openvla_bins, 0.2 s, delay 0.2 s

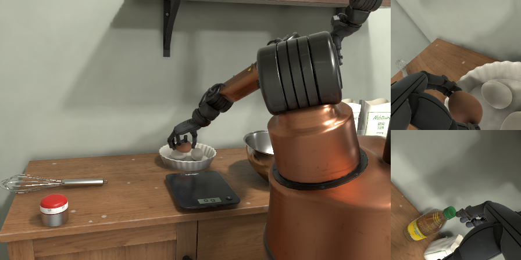R 434 -223 1185, -3 96 29, -26 -29 92, 81, tips 13 -10 103, 18 89 104, 3 90 105, -11 90 102. L -40 52 1231, -5 83 55, 100 0 8, 50, tips 13 -7 105, 20 -69 106, 5 -70 105, -9 -35 49. Camera 1280, 3 -96 -29

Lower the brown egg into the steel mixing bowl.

128 128 128 128 128 128 255 128 128 128 128 128 128 128 128 128 128 128 128 150 103 114 120 149 133 111 128 128 128 128 128 128 128 128 128 128 128 128
